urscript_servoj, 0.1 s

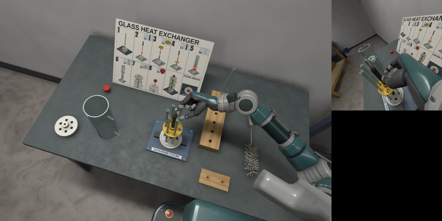R joints 52 22 -63 100 97 -51 26, 405 192 217, -65 55 -52, 64 77 1, 0, tips 15 38 124, 16 58 125, 7 45 63, -10 43 56, -22 42 51. Torso joints 664. Base. Camera 52 172 918, 45 10 -89, 29 -96 4
servoj([0.9134, 0.3778, -1.0919, 1.7371, 1.6925, -0.8971, 0.4497])
rq_move(255)
set_thumb([0.015, 0.038, 0.124])
set_index([0.016, 0.058, 0.125])
set_middle([0.007, 0.045, 0.063])
set_ring([-0.010, 0.043, 0.056])
set_little([-0.022, 0.042, 0.051])
set_torso([0.664])
set_base([0.000, 0.000, 0.0000])

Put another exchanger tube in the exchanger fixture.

servoj([0.9118, 0.3762, -1.0921, 1.7328, 1.6929, -0.8974, 0.4448])
set_thumb([0.016, 0.049, 0.120])
set_index([0.017, 0.046, 0.121])
set_ring([-0.010, 0.044, 0.055])
set_base([0.000, 0.000, 0.0002])
